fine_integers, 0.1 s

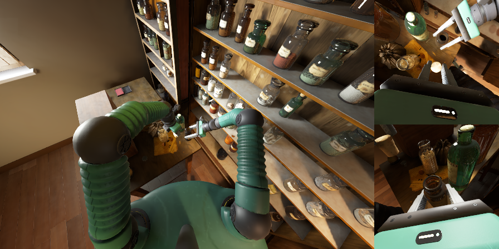R 559 -60 51, 12 80 -59, 99 -15 0, 56. L 498 15 183, 11 -14 -98, -78 -63 0, 31. Base. Camera 105 -9 848, 55 -6 -83, -11 -99 0
55854,-5991,5083,-17984,-15416,-9168,5610,49766,1466,18260,27531,-13133,2526,3069,0,0,0

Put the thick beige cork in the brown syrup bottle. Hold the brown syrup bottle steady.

55858,-6025,5120,-17989,-15424,-9160,5106,52820,-2757,17403,27531,-12983,2687,1937,1,-9,1
